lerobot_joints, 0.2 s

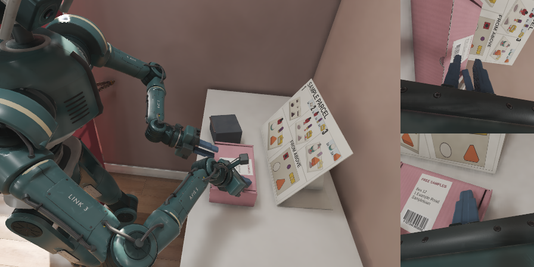R joints 60 30 -84 91 22 -45 -123, 591 -45 88, 70 33 -63, 43 -90 0, 0. L joints 48 32 -91 115 -21 -79 2, 485 66 114, 93 -8 -37, 36 -3 93, 22. Torso joints 438. Base. Camera 390 -603 764, 5 76 -65, 100 -3 5
{"right_j1.pos": 59.8, "right_j2.pos": 29.9, "right_j3.pos": -84.4, "right_j4.pos": 91.4, "right_j5.pos": 22.1, "right_j6.pos": -44.8, "right_j7.pos": -122.5, "right_grip.pos": 0, "left_j1.pos": 48.5, "left_j2.pos": 32.4, "left_j3.pos": -91.2, "left_j4.pos": 115.3, "left_j5.pos": -21.1, "left_j6.pos": -79.0, "left_j7.pos": 1.8, "left_grip.pos": 20, "t1.pos": 437.8, "forward.pos": 0.0, "left.pos": 0.0, "turn_left.pos": 0.0}

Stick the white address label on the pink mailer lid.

{"right_j1.pos": 59.8, "right_j2.pos": 29.8, "right_j3.pos": -84.6, "right_j4.pos": 91.0, "right_j5.pos": 22.6, "right_j6.pos": -44.8, "right_j7.pos": -122.7, "right_grip.pos": 0, "left_j1.pos": 51.1, "left_j2.pos": 41.0, "left_j3.pos": -90.8, "left_j4.pos": 119.7, "left_j5.pos": -18.2, "left_j6.pos": -74.7, "left_j7.pos": 2.4, "left_grip.pos": 20, "t1.pos": 437.4, "forward.pos": 0.0, "left.pos": 0.0, "turn_left.pos": 0.0}
